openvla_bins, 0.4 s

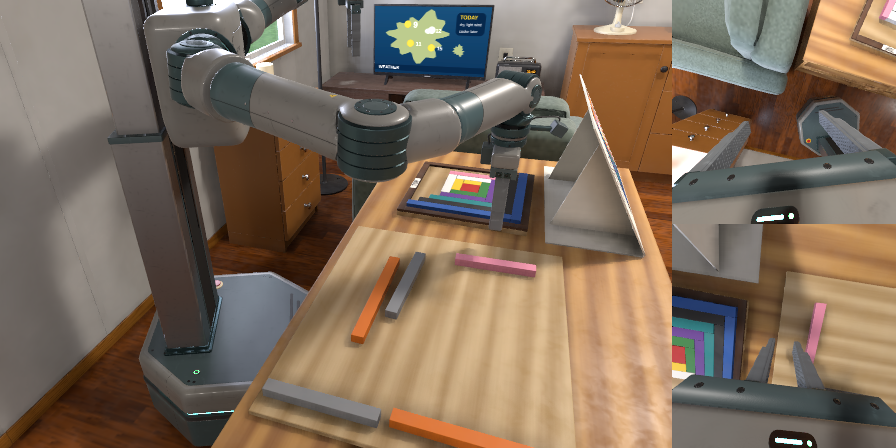R 329 -11 998, 4 86 51, -34 49 -81, 33. L 55 -544 1503, 3 86 51, 7 51 -86, 128. Base. Camera 595, -3 -86 -51

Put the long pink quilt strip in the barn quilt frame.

121 151 97 128 127 127 66 128 128 128 128 128 128 255 128 128 128
